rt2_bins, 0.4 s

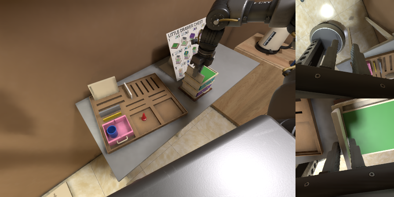R 487 -484 171, 1 0 -100, 20 -98 0, 19. L 399 384 347, 0 0 -100, 87 -50 0, 26. Base. Camera 118 -32 641, 55 -26 -79, -42 -91 0

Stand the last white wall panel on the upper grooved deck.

0 128 128 137 128 128 128 212 128 128 128 128 128 128 195 128 128 128
